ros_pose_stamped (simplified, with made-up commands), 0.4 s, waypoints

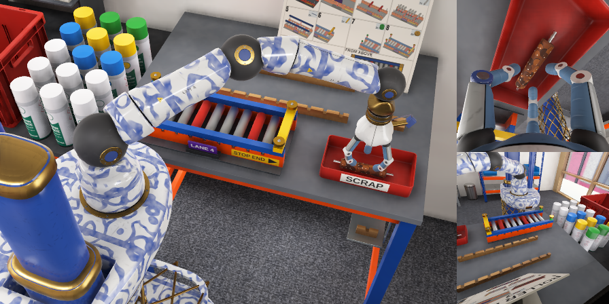R 407 -518 57, 0 0 -100, -100 -6 0, 49, tips 0 -32 146, 28 16 147, -28 16 147. Base. Camera -529 -518 1077, 61 25 -75, 36 -93 -1
pose: {position: {x: 0.4074, y: -0.5179, z: 0.0574}, orientation: {x: -0.729, y: 0.685, z: 0.000, w: 0.001}}
gripper: {position: 0.0491}
thumb: {thumb_x: 0.0000, thumb_y: -0.0323, thumb_z: 0.1464}
index: {index_x: 0.0283, index_y: 0.0163, index_z: 0.1467}
middle: {middle_x: -0.0282, middle_y: 0.0164, middle_z: 0.1466}
base: {forward: 0.0000, left: 0.0000, turn_left: 0.000}

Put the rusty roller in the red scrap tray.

pose: {position: {x: 0.4074, y: -0.5179, z: 0.1174}, orientation: {x: -0.729, y: 0.685, z: 0.000, w: 0.001}}
gripper: {position: 0.0851}
thumb: {thumb_x: 0.0000, thumb_y: -0.0520, thumb_z: 0.1465}
index: {index_x: 0.0455, index_y: 0.0266, index_z: 0.1468}
middle: {middle_x: -0.0448, middle_y: 0.0266, middle_z: 0.1467}
base: {forward: 0.0005, left: 0.0001, turn_left: 0.000}
